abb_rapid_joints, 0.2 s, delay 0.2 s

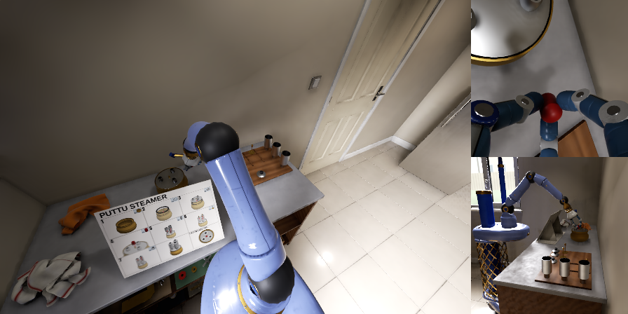R joints -10 35 -4 96 6 19 52, 670 77 167, 49 6 -87, 57 -78 26, 16, tips 0 -15 146, 15 8 146, -14 8 147. Torso joints 595. Base. Camera 15 116 785, 66 -31 -68, -42 -91 0
MoveAbsJ [-9.7,35.0,-3.6,96.0,6.3,19.5,52.5], vmax, fine, tool0;
g_MoveTo 16.0;
Set_thumb [0.0,-15.4,146.3];
Set_index [14.5,8.0,146.3];
Set_middle [-14.1,7.5,146.7];
Set_torso [594.7];
Set_base [0.0,0.0,0.0];

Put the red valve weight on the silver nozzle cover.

MoveAbsJ [-16.8,45.6,-3.0,71.5,4.5,45.3,55.7], vmax, fine, tool0;
g_MoveTo 1.1;
Set_thumb [0.0,-8.2,143.1];
Set_index [6.3,3.6,142.7];
Set_middle [-3.8,0.8,141.4];
Set_base [0.0,-0.2,0.0];
